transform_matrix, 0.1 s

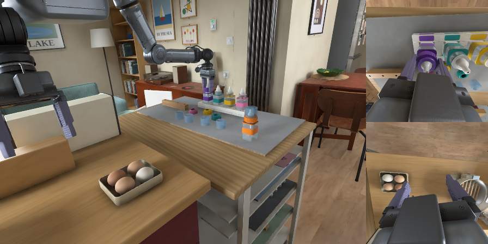R 386 -341 279, 33 -9 -94, -2 -100 9, 94. L 213 697 126, 0 0 -100, 90 -43 0, 52. Base. Camera 805 -491 436, -52 77 -37, 84 53 -7
right matrix: 0.944 -0.016 0.330 0.386 0.015 -0.996 -0.091 -0.341 0.331 0.091 -0.939 0.279; gripper: 0.094
left matrix: 0.432 0.902 -0.002 0.213 0.902 -0.432 -0.003 0.697 -0.004 -0.001 -1.000 0.126; gripper: 0.052
base: 0.000 0.000 0.000

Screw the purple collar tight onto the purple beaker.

right matrix: 0.944 -0.016 0.330 0.385 0.015 -0.996 -0.092 -0.342 0.330 0.091 -0.939 0.279
left matrix: 0.799 0.601 -0.004 0.214 0.601 -0.799 -0.003 0.697 -0.005 0.000 -1.000 0.125; gripper: 0.046
